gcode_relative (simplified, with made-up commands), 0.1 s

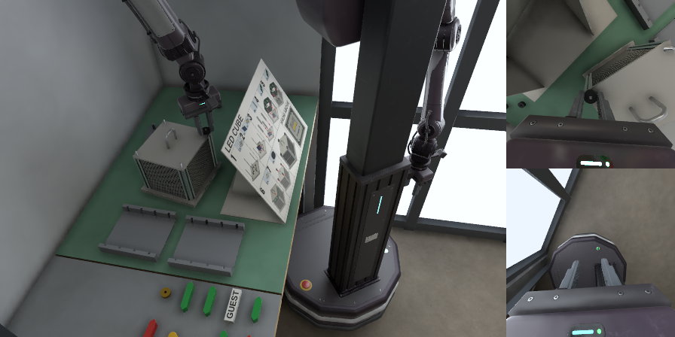R -40 -259 591, 0 0 -100, -100 0 0, 40. L 161 407 987, 0 0 -100, -9 100 0, 23. Base. Camera -733 555 1724, 66 -21 -72, -38 -92 -8

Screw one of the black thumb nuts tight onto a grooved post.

T2 G91 G1 X0.0 Y0.0 Z0.0 A0.0 B0.0 C-12.3 S0.0
